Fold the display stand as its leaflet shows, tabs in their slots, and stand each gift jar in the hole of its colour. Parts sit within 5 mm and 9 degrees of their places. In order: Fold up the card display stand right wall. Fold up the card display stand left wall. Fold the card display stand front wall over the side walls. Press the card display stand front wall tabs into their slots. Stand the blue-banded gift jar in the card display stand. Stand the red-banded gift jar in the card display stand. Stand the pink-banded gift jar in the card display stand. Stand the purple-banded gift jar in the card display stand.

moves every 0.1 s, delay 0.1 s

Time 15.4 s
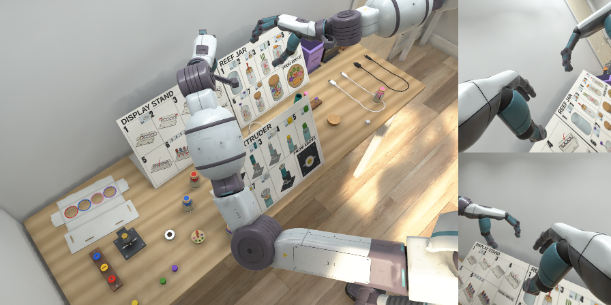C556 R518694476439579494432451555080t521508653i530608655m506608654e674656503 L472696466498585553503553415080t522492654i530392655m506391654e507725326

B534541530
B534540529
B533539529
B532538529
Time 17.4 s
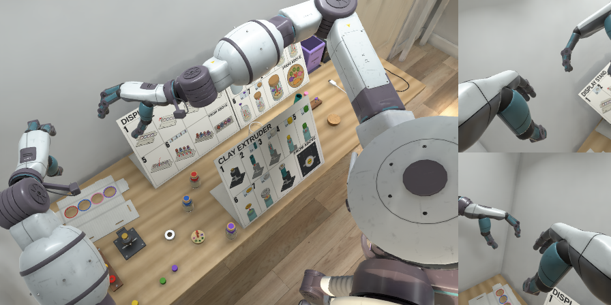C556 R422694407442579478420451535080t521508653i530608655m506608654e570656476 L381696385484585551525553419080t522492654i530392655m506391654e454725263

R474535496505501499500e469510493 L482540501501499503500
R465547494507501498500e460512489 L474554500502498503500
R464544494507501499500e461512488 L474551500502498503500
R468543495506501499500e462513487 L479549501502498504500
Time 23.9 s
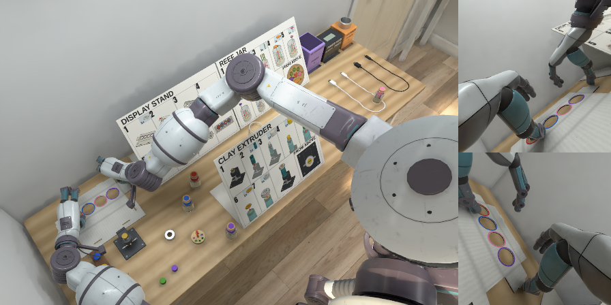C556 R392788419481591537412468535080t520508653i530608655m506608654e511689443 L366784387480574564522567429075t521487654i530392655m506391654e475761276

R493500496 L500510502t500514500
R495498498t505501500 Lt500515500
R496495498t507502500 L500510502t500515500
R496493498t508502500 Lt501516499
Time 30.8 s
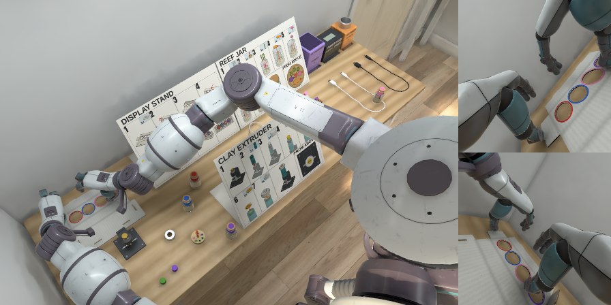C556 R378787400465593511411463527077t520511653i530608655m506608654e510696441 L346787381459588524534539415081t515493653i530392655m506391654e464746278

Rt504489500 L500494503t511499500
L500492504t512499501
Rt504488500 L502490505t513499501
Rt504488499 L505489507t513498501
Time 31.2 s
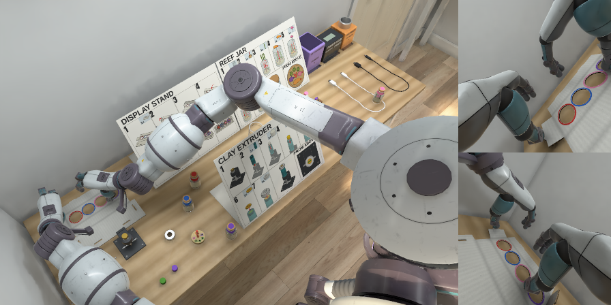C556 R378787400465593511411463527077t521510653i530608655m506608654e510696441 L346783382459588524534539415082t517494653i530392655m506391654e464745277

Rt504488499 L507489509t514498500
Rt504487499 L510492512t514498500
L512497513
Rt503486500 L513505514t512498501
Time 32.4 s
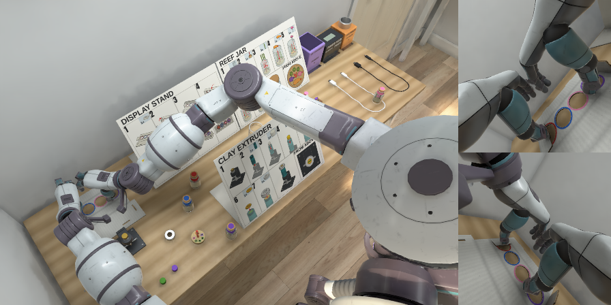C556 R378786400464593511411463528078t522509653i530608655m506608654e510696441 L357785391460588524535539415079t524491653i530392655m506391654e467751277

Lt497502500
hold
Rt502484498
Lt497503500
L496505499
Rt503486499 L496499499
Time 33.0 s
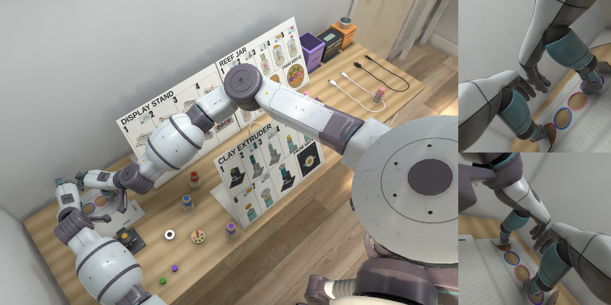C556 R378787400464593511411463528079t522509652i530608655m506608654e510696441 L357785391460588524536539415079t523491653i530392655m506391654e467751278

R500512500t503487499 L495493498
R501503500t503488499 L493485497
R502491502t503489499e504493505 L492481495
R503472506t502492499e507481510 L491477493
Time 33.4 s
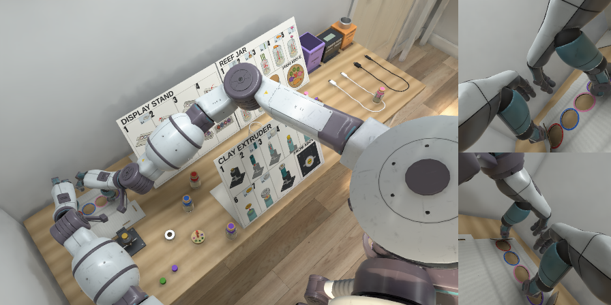C556 R378786400465593511411463527084t523504652i530608655m506608654e510696442 L355781390460588524535539415081t520493653i530392655m506391654e466750277

R504457509t499502500e511472513 L492477493t501499500
R505469506t497508501 L496486495
R502488501t497508502
L499504499
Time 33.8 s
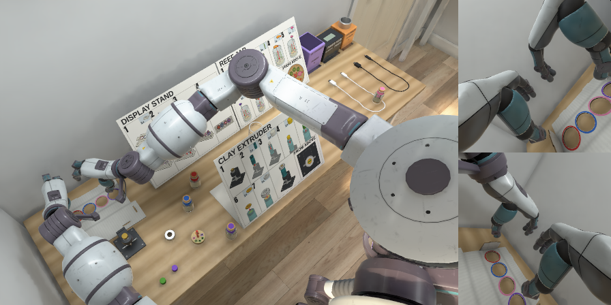C556 R379772403463592512412461527084t522504652i530608655m506608654e513687446 L353772388459588524535540415081t521493653i530392655m506391654e464745275

hold
Rt500501500
R501501500
R503501500 L502500500
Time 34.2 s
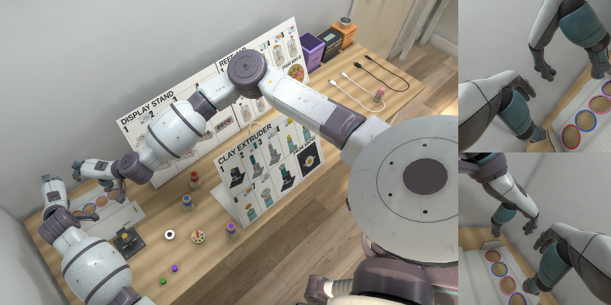C556 R379773403463592512412461527080t521508653i530608655m506608654e513687446 L352773388460588524535539415081t521493653i530392655m506391654e464746275

R502501500
hold
hold
hold
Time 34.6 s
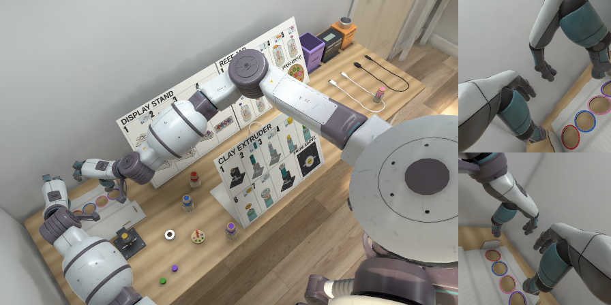C556 R379773403463592512412461527080t521508653i530608655m506608654e513687446 L352773388460588524535539415081t521493653i530392655m506391654e464746275

hold
Lt506497501i500496499
Lt539476499i501481497m500487501
Lt565446484i504458486m500464499
Lt560421461i506446474m500439485
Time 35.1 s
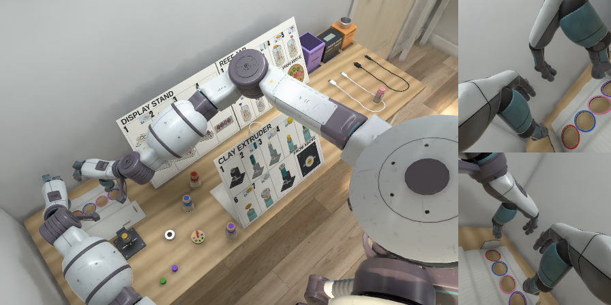C556 R380773403463592512412461527080t521508653i530608655m506608654e513687446 L353773388460588524535539415078t548479654i530378653m506382656e464746275

Lt521412445i506460476m500440473
Lt485431453i503480485m500455473
Li502489490m499459471
R501505500 Lt485484490i499499500m498468477
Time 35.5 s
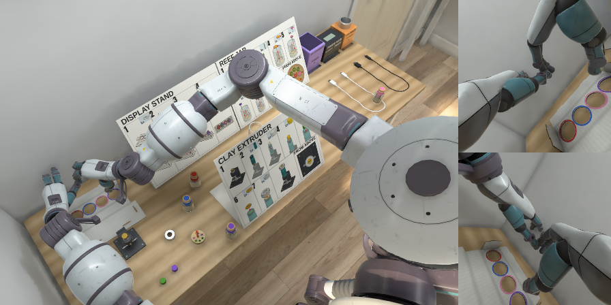C556 R379771402462592512412460527083t521508653i529614654m506608654e513687446 L353776384459588523535538415030t591386599i537329626m508343651e465747273

Ri501491501 Lt488499502i492527521m498499499
Ri501488502 Lt483516511i487568535m498559502
Ri502486502 Lt470533512i492595524m501597466
Ri501485502 Lt455544500i497576507m503585442
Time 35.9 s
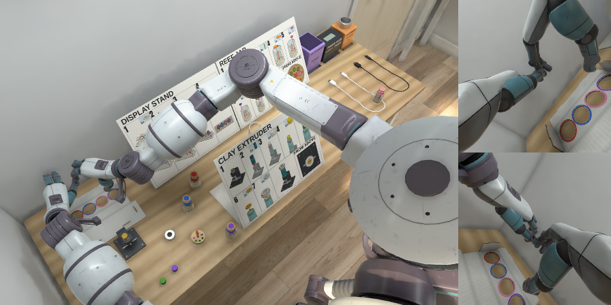C556 R379772404462592512413461528083t521508653i529614654m506608654e514687446 L353774388458588524533539414000t580396609i526375655m505383655e464746275

Ri501495500 Lt460540491m503536451
Ri500503499 Lt476528493i500514497m501507480
Ri500505499 Lt487514497i500506499m500502492
Ri499504500 Lt496503496m500501494
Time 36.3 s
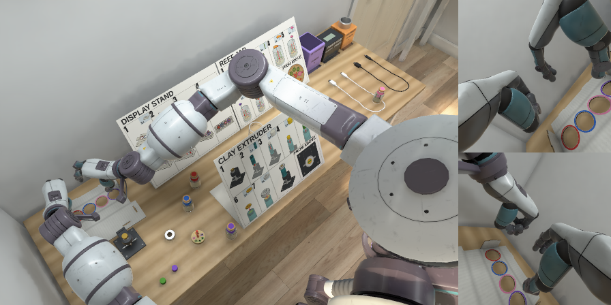C556 R380773403463592512412461527078t522508653i531605655m506608654e513687446 L353774388460588524535539415000t533442603i525434655m508445599e464746275

Rt500499500i499503500m500499500 Lt498502497i501506499
Rt500495501i498507501m500486497 Li501506498
Rt500487500i495513500m501459476 Li500503499
Rt500483499i493517499m502452454 Lt499500499i500501500
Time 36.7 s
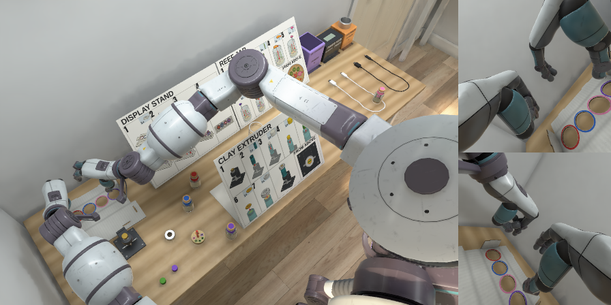C556 R380773403463592512412461527081t521504654i529613655m506598652e513687446 L353774388460588524535539415000t530446600i526440654m508446593e464746275

Rt500485498i494511498m502467451
Ri497507498
hold
Rm500499493 Li500501500
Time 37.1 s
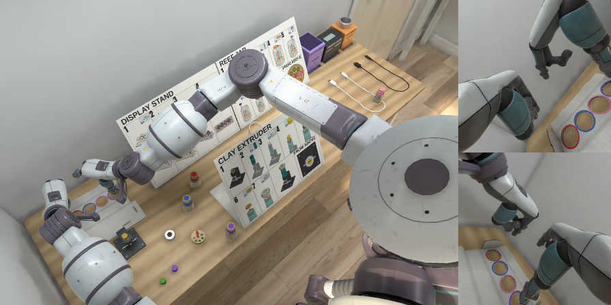C556 R380773403463592512412461527084t521487652i522628653m508555599e513687446 L353774388460588524535539415000t529446600i526440654m508446593e464746275

hold
Rm500500496 Li500501500
hold
hold
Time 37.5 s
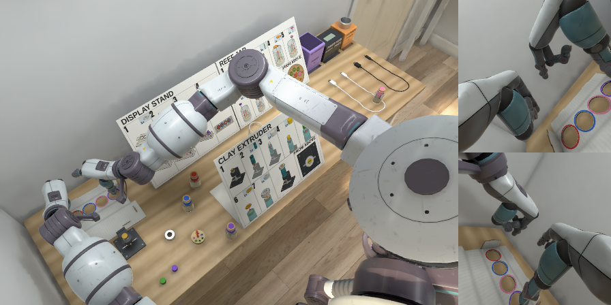C556 R380773403463592512412461527084t521487652i522629653m508554593e513687446 L353774388460588524535539415000t529446600i526440654m508446593e464746275

R498504499498500494500t500502501i499491502 L508503499505497494500
R495507498496501488500t500505501i499487502 L515506498509494488500
R494507497495501486500t500508501i500486501 L518509496511493486500
R494507496496501486500t500510501i500489500e484488481 L517508497512493486500
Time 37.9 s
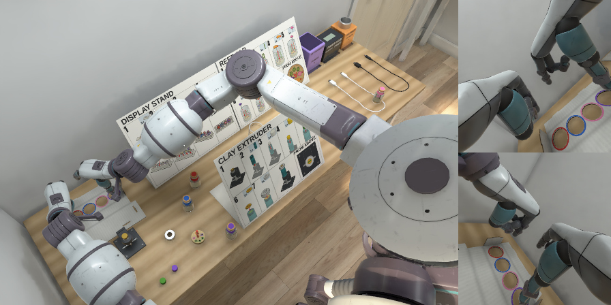C556 R379776402476597508408475529074t521491653i521616655m508554593e510684442 L358775387470590531546543422000t529446600i526440654m508446593e467751273

R495508498496501486500t500511501i500490500e484489480 L518509497511493486500
R495508498495501486500t500508500i500490497 L518508498511493486500
R494508499495502486500i501490491 L518508498511492486500
R494509499496502486500t500502498i502491487 L518511500511493486500e514518493
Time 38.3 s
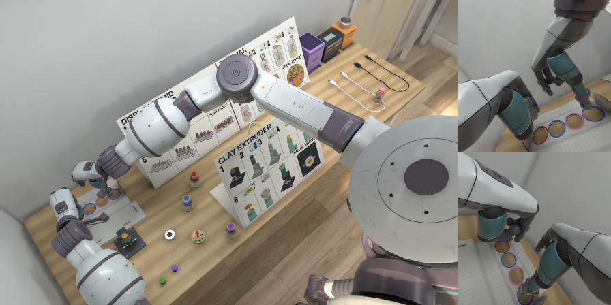C556 R377780401496600501405496532054t522503654i522601650m508554593e504683434 L366779386484589544563543436000t529446600i526440654m508446593e473760270

R493512501497501490500t500505500i503492485 L517514503508495490500
R491515506498500494500t500508500i502496492 L516518506505497494500
R490519512499500497500t500508498i501497495 L516523512503498497500
R490518514t501510491 L514524515
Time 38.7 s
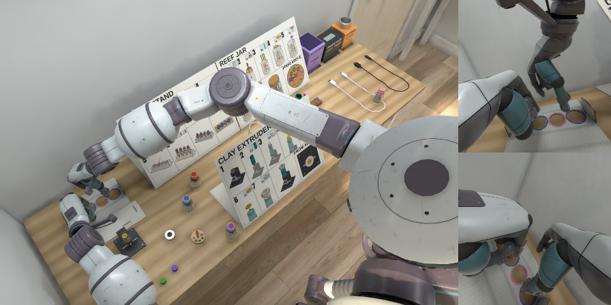C556 R374786403507600498406508533043t522510653i525593636m508554593e499690427 L374786389491586551571541443000t529446600i526440654m508446593e478767269

R494512510t502511484 L509516510500500500500
Rt501508486 L503506503
R499499499t501504491
R500500499t500502497
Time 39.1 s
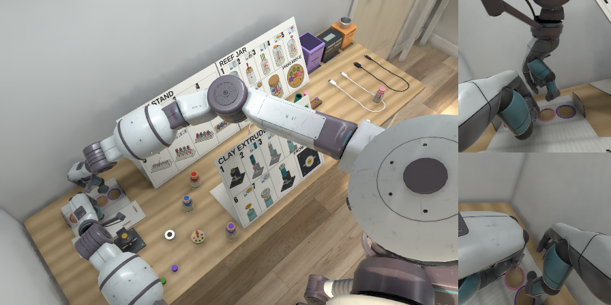C556 R372789405507600498406507533030t524522637i525591635m508554593e499693426 L376790392491586551571541443000t529446600i526440654m508446593e480768271

Rt500502502i500497499m500500499
Rt500500499i499500500m501500500
Rt500501499i500499500
Rt501501496i500502500m500500501
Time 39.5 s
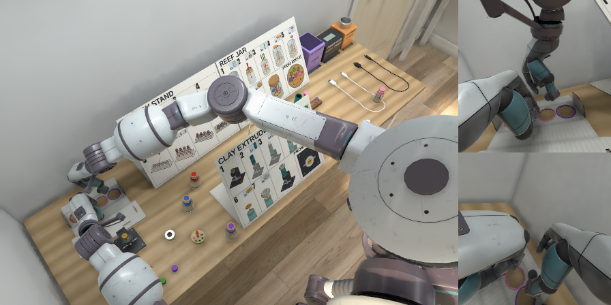C556 R372790405507600498406507533028t524524635i525590635m509554593e499693426 L376790392491586551571541443000t529446600i526440654m508446593e480768271

Ri500501500
hold
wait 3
R499499500
L499500501
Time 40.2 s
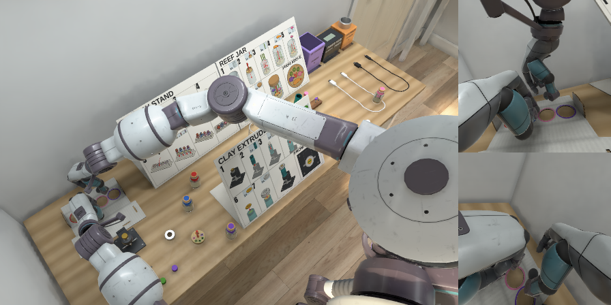C556 R372789405507600498406507533028t525525633i525591635m508554593e499693426 L376790392491586551571541443000t529446600i526440654m508446593e480768271

hold
hold
hold
hold
R499510501e498504496 L500505499
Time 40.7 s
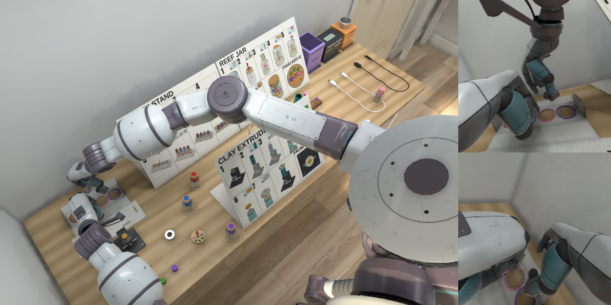C556 R372789405507600498406507533028t525525633i525591635m508554593e499693426 L376790392491586551571541443000t529446600i526440654m508446593e480768271

R499520502e497512494 L500510499
R499523501e497514494 L500514500
R499517501e498510496 L499512501
R501508499e499504498 L500511500
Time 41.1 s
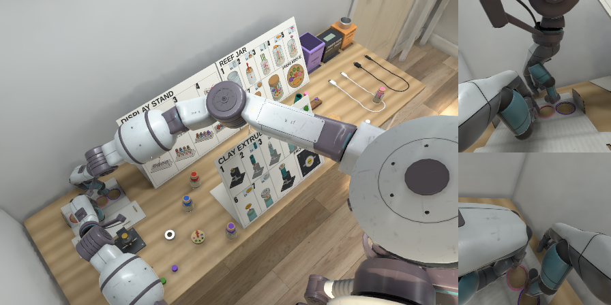C556 R372796406507600498406507533028t525525633i525591635m508554593e497697423 L375793392491585551571542444000t529446600i526441653m508446593e480769271

R502504498e501500501
R503504496e501497502
R504504494
Ri500500501 Li500501500
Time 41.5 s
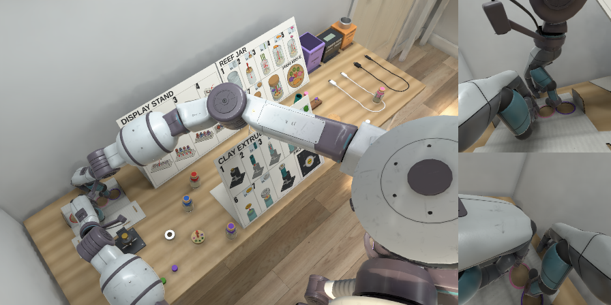C556 R373797405506600498406506533028t525525633i525592634m508554593e498696424 L376793392490585552571542444000t529446600i526440654m508446593e481769271

hold
Ri500497501
hold
Ri500496500
R499501498 L499512501i500499500
R499497499i501495500 L499513501
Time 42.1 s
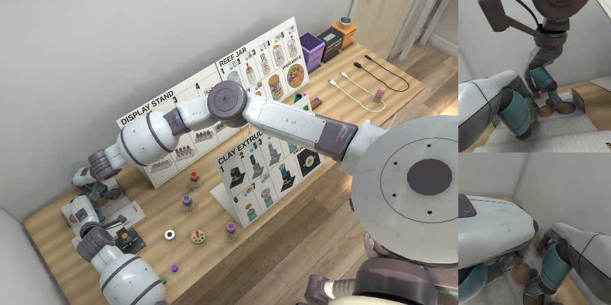C556 R374796404506600498406506533029t525525633i524594635m508554593e498696424 L376793392490585552571542444000t529446600i526441653m508446593e481769271

R495497504 L499513501
R491499509i501494499 Li499497501
R492505508 L499513501
R496510503i500501500
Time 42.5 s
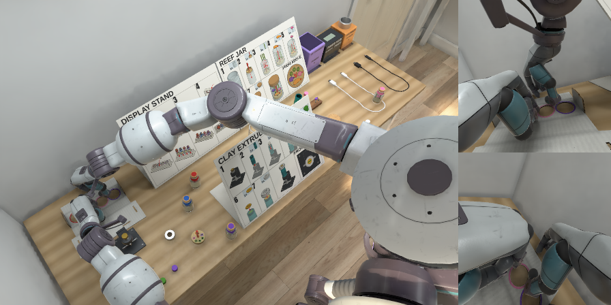C556 R372795406507600498406507533026t525525633i525589635m508554593e497698423 L376793392490585552571543444000t529446600i526441654m508446593e481769271

R501510497i499503500 Li500499500
R504506493
R505507491
R505507492i500501501 Li499497501
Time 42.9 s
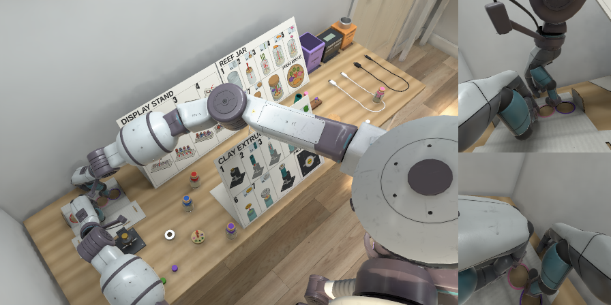C556 R373797405506600498406506533028t525525633i525591634m508554593e498697424 L376793392490585552571543444000t529446600i526441653m508446593e481769271

R503504495
R501502496e499495500
R499499497e499494499
R499495497i501495500
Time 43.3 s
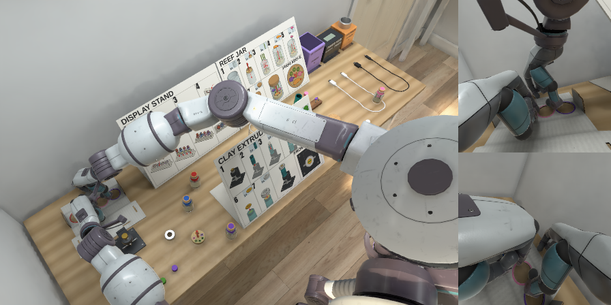C556 R374796404506600498406506533030t525525633i524596636m508554593e498695425 L376793392490585552571543444000t529446600i526440654m508446593e481769271

R499492496i501494499
R501491495i501492498
R502491493
R502491492i502489496
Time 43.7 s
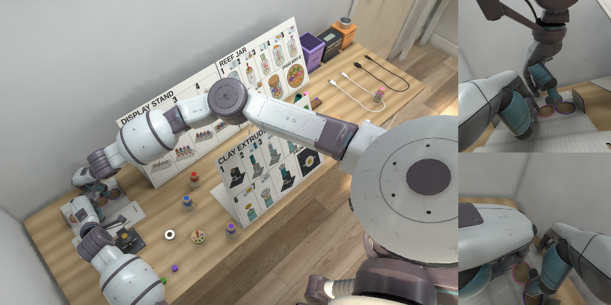C556 R375793403507600498406507534031t525525633i523598638m508554593e499693426 L376793392490585552571542444000t529446600i526441653m508446593e481769271

R504493489
R505495487i502486495
R506498485i503484494
R507501485i503482493 Li499496501
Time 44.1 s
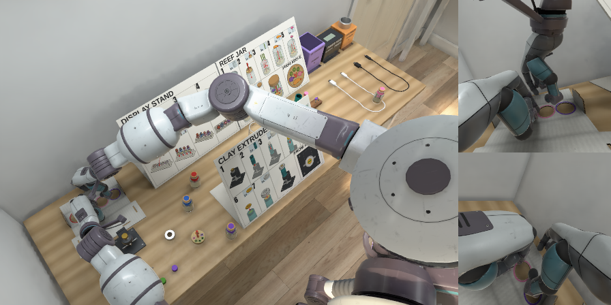C556 R377790401507600498406507534032t525525633i523599637m508554593e499690427 L376793392490585552571542444000t529446600i526441653m508446593e481769271

R503501490i503482494
R499499497i503483495e500496500 L499512502i499496501
R496492503i502487497e500493500 L498501501i499495501
R496484504e502489503 L499489499
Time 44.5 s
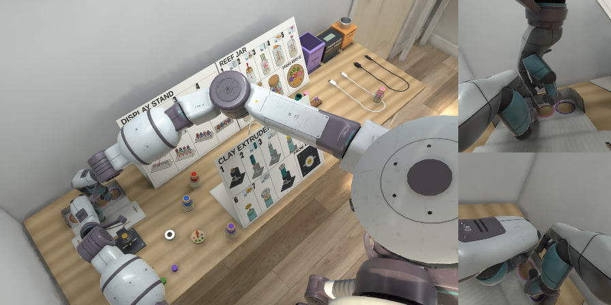C556 R377789399507600498406507533025t525525633i525587633m508554593e499688427 L376793392490585552571542444000t529446600i526441653m508446593e481769271

R500477498i500498500e504485505 L503479491
R506477494i498509503e503484505 L508476482i500498501
R505483494i498511504 L507484484i500499500
R502495497 Li500501500
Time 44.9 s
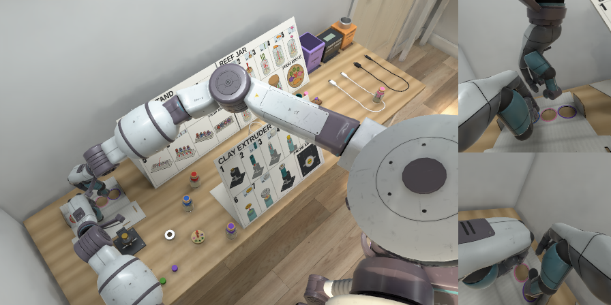C556 R378780398506600498406507533025t525525633i525586633m508554593e501682429 L377785387490586551571542444000t529446600i526439654m508446593e480769265

hold
Ri500501500
Ri500501500
hold
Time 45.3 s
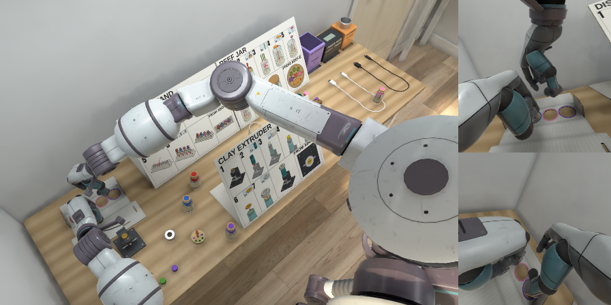C556 R377780398507600498406507533027t525525633i525591635m508554593e501682429 L377785387491586551571541443000t529446600i526440654m508446593e481769265

R502499498
L501501499
hold
hold
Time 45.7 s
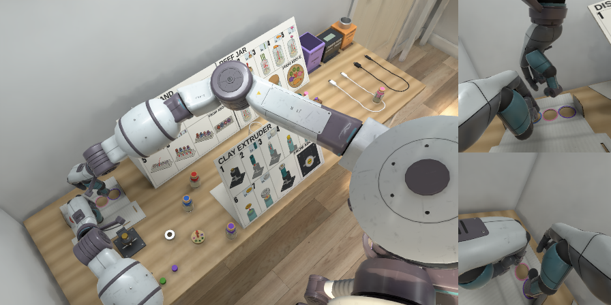C556 R378779398507600498406507533028t525525633i525592635m508554593e501682429 L378785387491586551571541443000t529446600i526440654m508446593e481769265

hold
hold
Rt500500502i500501503
Rt500494510i500509512m499501514
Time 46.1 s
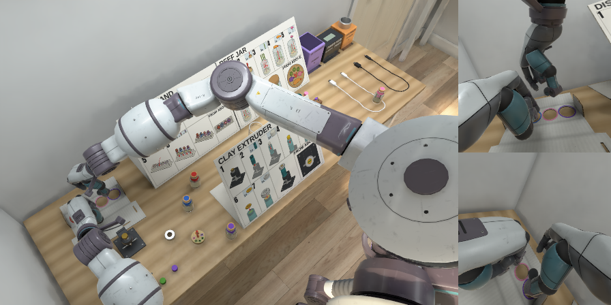C556 R378779398507600498406507533028t525525633i525592635m508554593e501682430 L378785387491586551571541443000t529446600i526440654m508446593e481769265

Rt501481518i501523518m498515539
Rt499470516i503529514m497551555
Rt498471508i505522506m498565543
Rm500550518
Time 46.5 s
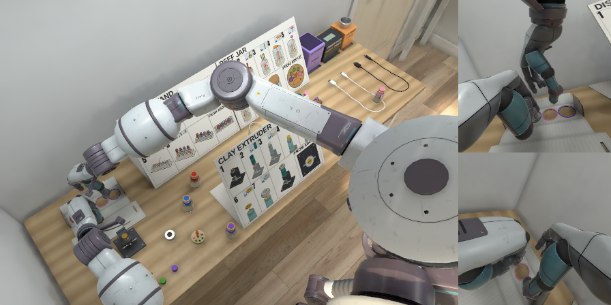C556 R378779398507600498406507533085t524499653i526621655m506587647e501682429 L378785387491586551571541443000t529446600i526440654m508446593e481769265

Rt498494499i503505499m501526501
Rt498497499m500514499
hold
hold
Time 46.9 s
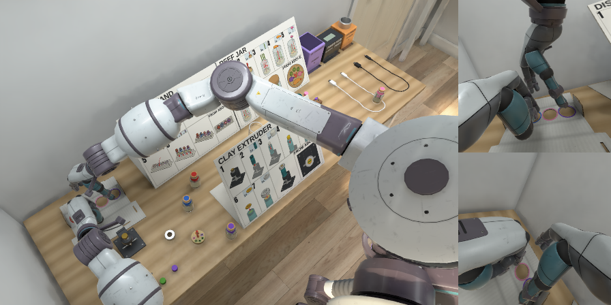C556 R378779398507600498406507533119t522487652i530629654m506628654e501682429 L378785387491586551571541443000t529446600i526440654m508446593e481769265

Rt500499500
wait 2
Rt500502501i500495501m500498500 L499502479502496498500
R498501498500501500500t500505501i500493501m500495500 L497504457504493496500
R489503490500506501500m500495500 L496506445505491496500
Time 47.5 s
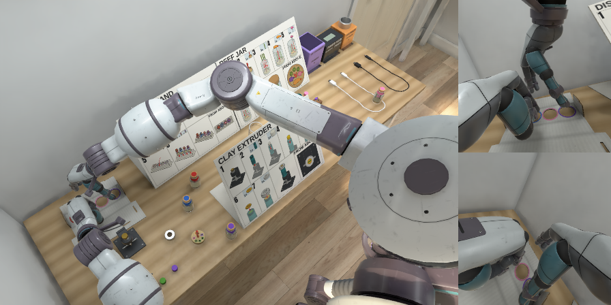C556 R378780398507600498406507533119t522487652i530626654m506629654e501683429 L377786381491585552574541447000t529445600i526440654m508446593e483772259

R477504481501511502500t500505501m500495500 L496504447505491496500
R472506478502513503500t500506501i500498500m500499500 L496506448505491495500
R471507478502514503500t500511502i499494501m500498500e477512453 L495507449505491495500
R471506479503514503500t500501500i500499500 L496512452504493496500
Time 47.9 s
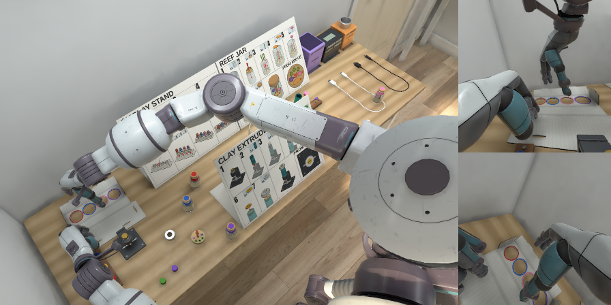C556 R369782390504600498412505547107t522495654i530621655m506624654e492687414 L376788359489582557583539460000t529445600i526440654m508446593e491777245

R473507479503513503500t500497499i500503499m500498500 L497517459503495498500
R483519486502509503500i500504499 L498520474502497499500
R494528494i500502500 L498518491
R504522496 L499512501i500501500
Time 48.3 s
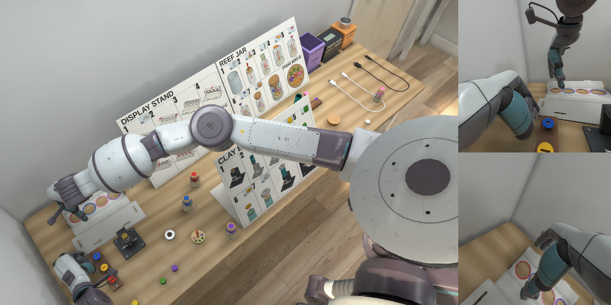C556 R360785383501600499420501560107t522494653i530622654m506623654e487694399 L375793345487579560587538468000t529445600i526440654m508446593e496779239

R508509492 L500511502498500499500i500501500
R507497488e502495510
R507491486i500496501e502493511
R509487485
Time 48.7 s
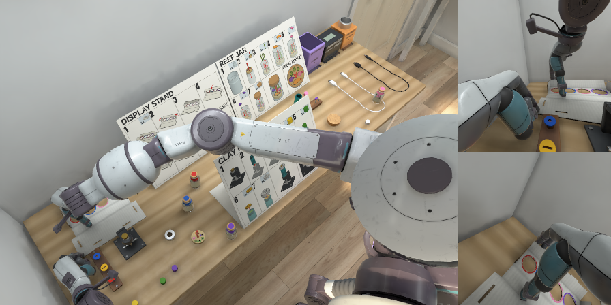C556 R363789380500600500420500561111t522494653i529628653m506622654e488696401 L374793344486579560586539468000t529446600i526440654m508446593e496779238

R510484484i501492502
R511483482i501491502
R512482480i501490502
R514484477i501489502
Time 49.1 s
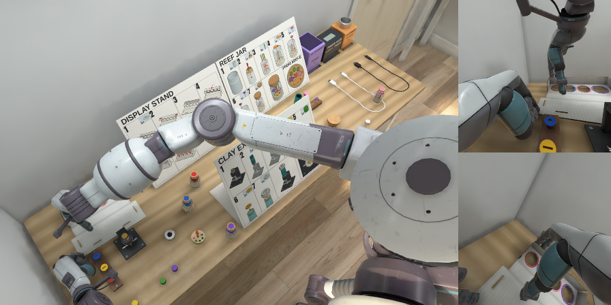C556 R368781374499600500421499561111t522494653i529627653m506623654e489688405 L374793344486579560586539468000t529446600i526440654m508446593e496779238

R516488475e501482503
R516493475i501487503
R514497478i501486503
R500495496i501487503m501497501
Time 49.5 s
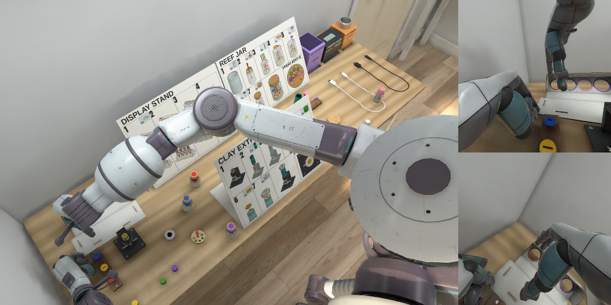C556 R374775366498600501421498561110t522494653i530624654m505624654e489682406 L374793344486579560586539468000t529446600i526440654m508446593e496779238

R485491517i500489502
R475497531m500499500e499506498 L499511502
R474507534i500496501m500501500e498513495
R479520527i500499500e497520492 Li499502499
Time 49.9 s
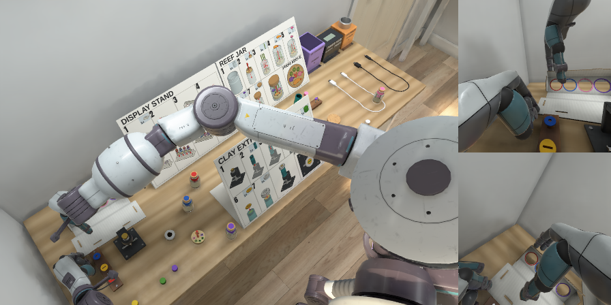C556 R368773373500600500420500560104t522494653i530615656m506621655e489685405 L374793344486579560586539468000t529446600i526440654m508446593e496779238

R486529517i500501500
R493539508i500503500 Li500503499
R497541502i500504499 Li499501499
R502529495i500504499 Li500502499
